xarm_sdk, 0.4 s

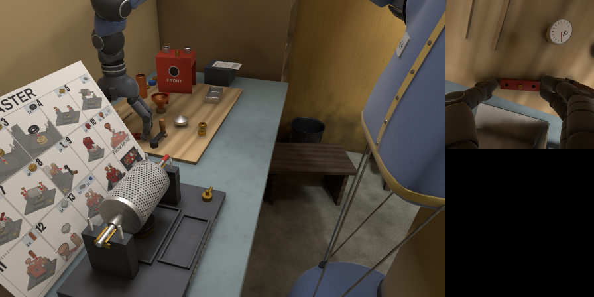R 826 -52 834, -2 -1 -100, -98 -21 2, 86, tips 0 -55 176, 15 53 178, -15 53 178. Camera 420 673 1293, 13 -83 -55, -98 -18 3
arm.set_servo_cartesian([826.1, -51.7, 833.8, 179.0, -0.4, -78.0])
arm.set_gripper_position(480)
arm.move_thumb(0.0, -55.3, 176.4)
arm.move_index(15.2, 53.1, 178.1)
arm.move_middle(-15.2, 53.2, 178.1)

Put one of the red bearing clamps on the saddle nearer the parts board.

arm.set_servo_cartesian([826.0, -51.9, 833.5, 178.8, -0.4, -78.0])
arm.set_gripper_position(339)
arm.move_thumb(0.0, -43.7, 175.9)
arm.move_index(15.2, 43.0, 177.7)
arm.move_middle(-15.2, 43.3, 177.7)
